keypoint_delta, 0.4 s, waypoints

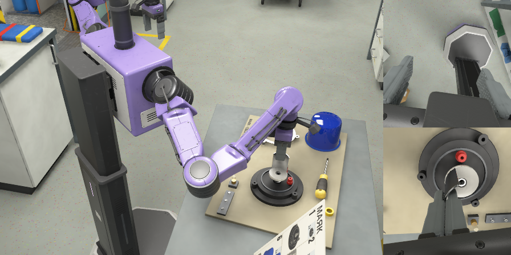R 255 884 989, -1 100 0, -23 -1 -97, 5. L -177 749 1630, 0 100 0, 59 0 -81, 94. Base. Camera 1864, -2 61 79, 100 3 0

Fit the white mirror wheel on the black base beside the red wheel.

R500509500499500495501500505 B500500500
